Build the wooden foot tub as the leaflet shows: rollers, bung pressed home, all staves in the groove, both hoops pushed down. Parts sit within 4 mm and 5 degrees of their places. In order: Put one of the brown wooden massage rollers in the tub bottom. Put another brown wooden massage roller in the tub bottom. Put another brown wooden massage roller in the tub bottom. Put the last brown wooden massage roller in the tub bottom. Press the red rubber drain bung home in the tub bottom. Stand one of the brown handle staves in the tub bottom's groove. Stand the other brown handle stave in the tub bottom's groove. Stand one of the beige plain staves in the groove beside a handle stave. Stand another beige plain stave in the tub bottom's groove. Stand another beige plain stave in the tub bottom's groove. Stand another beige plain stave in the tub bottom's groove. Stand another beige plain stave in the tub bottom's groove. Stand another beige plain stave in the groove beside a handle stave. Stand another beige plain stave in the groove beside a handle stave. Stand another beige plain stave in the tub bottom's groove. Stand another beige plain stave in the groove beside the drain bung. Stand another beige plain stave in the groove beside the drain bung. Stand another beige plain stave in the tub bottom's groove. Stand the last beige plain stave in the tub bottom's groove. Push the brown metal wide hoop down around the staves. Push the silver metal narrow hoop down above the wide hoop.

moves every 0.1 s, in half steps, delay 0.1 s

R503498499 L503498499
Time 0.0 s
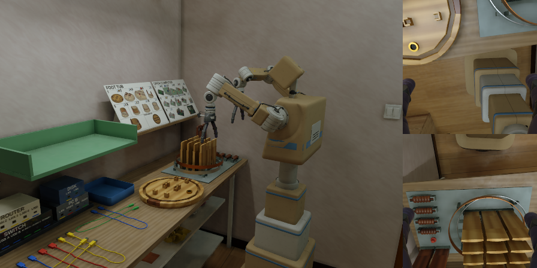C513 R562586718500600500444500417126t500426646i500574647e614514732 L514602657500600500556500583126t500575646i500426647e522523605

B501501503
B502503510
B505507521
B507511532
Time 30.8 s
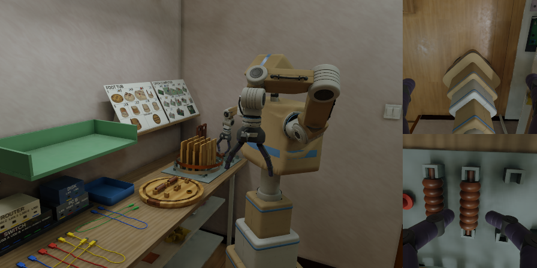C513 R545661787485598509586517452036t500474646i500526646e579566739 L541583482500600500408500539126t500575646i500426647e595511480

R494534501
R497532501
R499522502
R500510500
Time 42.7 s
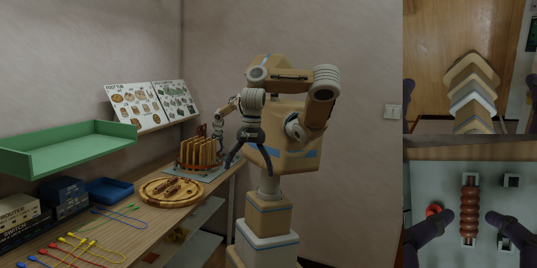C513 R533662794495596526586517451036t500474646i500526646e564561741 L541583482500600500408500539126t500575646i500426647e595511480

R496534500e472522499
R497530501
R499522502
R500508500
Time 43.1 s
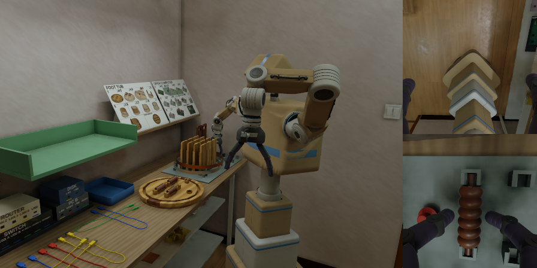C513 R531668794496596526586517452036t500474646i500526646e559565740 L541583482500600500408500539126t500575646i500426647e595511480

hold
hold
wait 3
R500496496
hold
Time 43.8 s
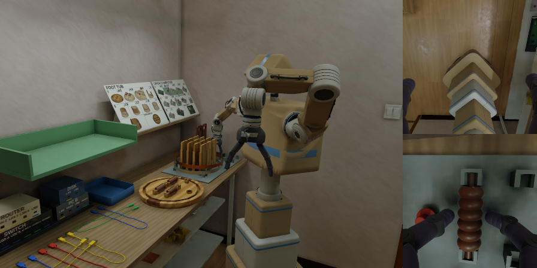C513 R531669794496596526586517452036t500474646i500526646e559565740 L541583482500600500408500539126t500575646i500426647e595511480

hold
hold
Rt500506500i500496501
hold
Rt500506500i500495500
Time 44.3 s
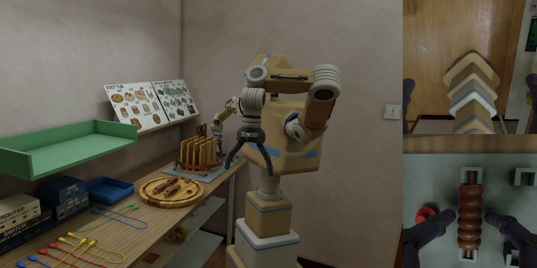C513 R531669794495596526586517452029t500478646i500523647e559565740 L541583482500600500408500539126t500575646i500426647e595511480

Rt500506500i500494500
Rt500501499i500498499
Rt500506498i500491497
Rt500511495i500482493
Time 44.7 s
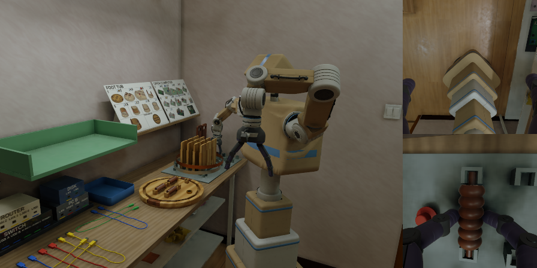C513 R531669794496596526586517452025t500480646i500521647e559565740 L541583482500600500408500539126t500575646i500426647e595511480

Rt500516494i500477491
R502484497
R504454493
R514434483497500501500t500515494
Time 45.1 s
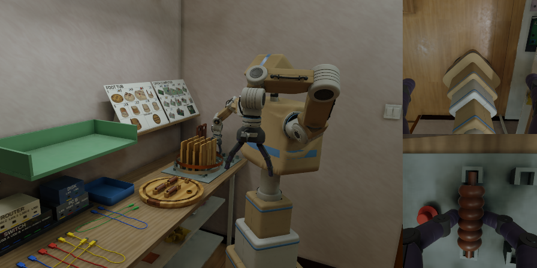C513 R531665794496596526586517451022t500481646i500520646e561563740 L541583482500600500408500539126t500575646i500426647e595511480

R527436458492496505500
R543448433487492506500
R559458407480488509500e608460484
R566464390476486508500e609466475
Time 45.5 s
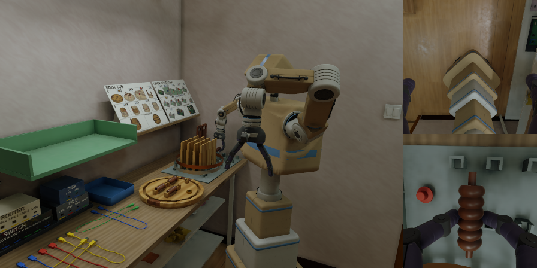C513 R539654781491598518587517455022t500481646i500520646e580554739 L541583482500600500408500539126t500575646i500426647e595511480

R561466380474486507500e596466469
R547468371472486503500e574466469
R524474366471486501500e548476476
R504478365473484497500e526482486
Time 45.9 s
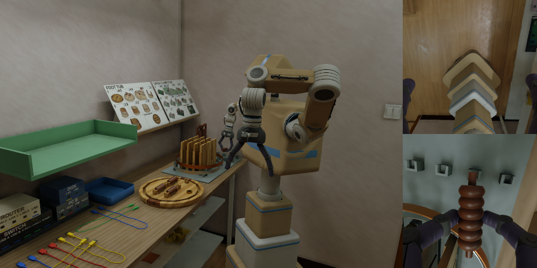C513 R548648755487599500591512461022t500481646i500520646e596547733 L541583482500600500408500539126t500575646i500426647e595511480

R484482366474484495500e501490498
R469486366475484494500e479500510
R455490369479482491500
R446492370480482490500
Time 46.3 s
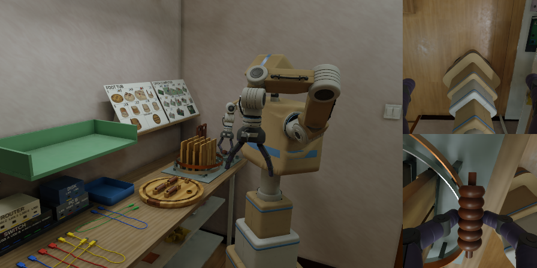C513 R542645727492598484596503471022t500481646i500520646e592546734 L541583482500600500408500539126t500575646i500426647e595511480

R439494373483484489500
R434494372485486490500
R432496376491490492500
R430496379494494494500
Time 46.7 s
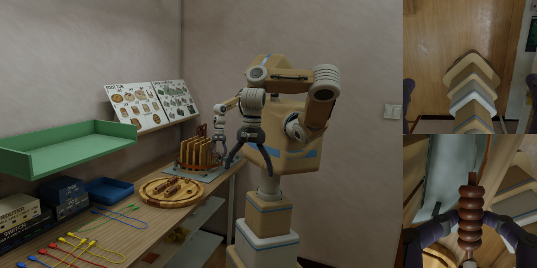C513 R528645701501597475598494481022t500481646i500520646e570551740 L541583482500600500408500539126t500575646i500426647e595511480

R428498383499498497500
R424500382507502500500
R421504385513508501500
R417506385518514505500e320546413
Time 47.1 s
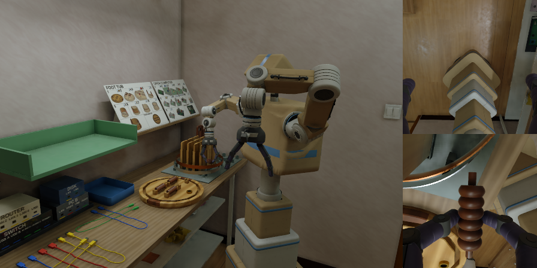C513 R512646677503598480598493479022t500481646i500520646e537562734 L541583482500600500408500539126t500575646i500426647e595511480

R415508388526520507500e319526375
R413508392534522510500e324492333
R412512393540524509500e349468299
R413512402541524510500e389454284
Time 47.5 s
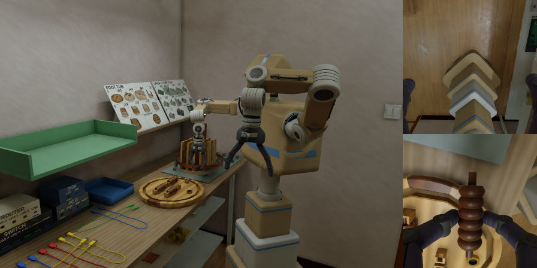C513 R493649655497600502593504465022t500481646i500520646e502562703 L541583482500600500408500539126t500575646i500426647e595511480

R419516408540522509500e431458282
R432524425532516506500e470474310
R458540454518510505500e490494370
R481548481508504503500e498512425
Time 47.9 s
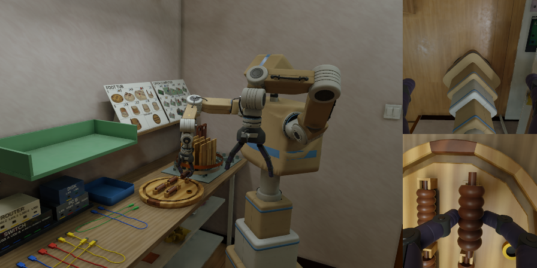C513 R479653641495597524589516456022t500481646i500520646e493556671 L541583481500600500408500539126t500575646i500426647e596511480

R495532497
hold
hold
hold
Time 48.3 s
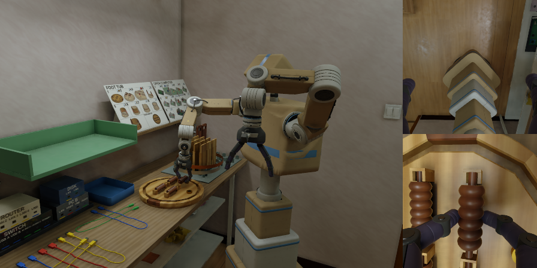C513 R478658640494596526588517456022t500481646i500520646e493558661 L541583481500600500408500539126t500575646i500426647e596511480

hold
hold
R503500507
hold
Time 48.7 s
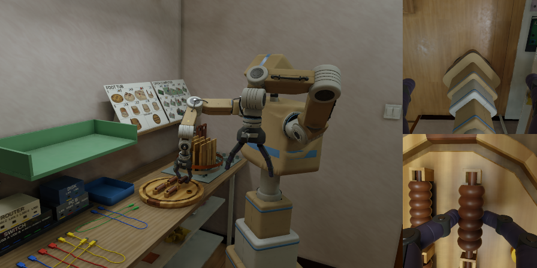C513 R478659640494596526588517456022t500481646i500520646e493558662 L541583481500600500408500539126t500575646i500426647e596511480

hold
hold
R499502502503500499500
R497510501
R497514501
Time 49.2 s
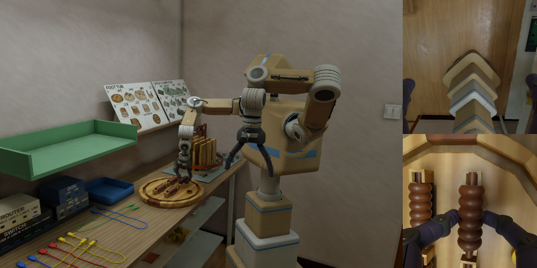C513 R478659640495596527588517456022t500481646i500520646e493558661 L541583481500600500408500539126t500575646i500426647e596511480

R500514500
R503512502
R502508504
R501504503
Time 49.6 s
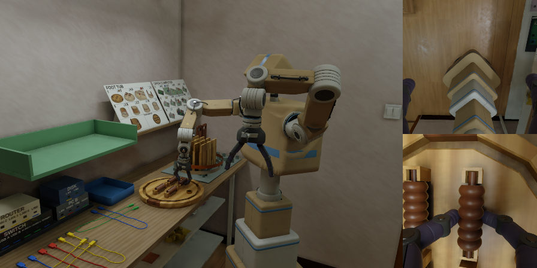C513 R478663640495596527588517456022t500481646i500520646e493561660 L541583481500600500408500539126t500575646i500426647e596511480

hold
hold
Rt500512496i500483494
R503500502t500504499i500494499
R503498502t500499500i500501500
